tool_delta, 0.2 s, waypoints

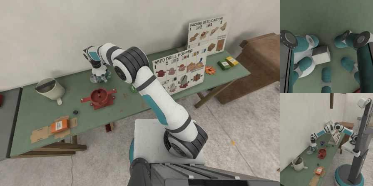R -291 703 521, 0 100 0, 1 0 -100, 51, tips 0 -33 147, 32 -10 147, 20 27 146, -20 28 146, -32 -11 147. Base. Camera 1580, 0 88 48, 100 0 0

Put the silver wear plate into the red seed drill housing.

R500501508500500500499i500500500m500500501r500500501l500500500 B500500500
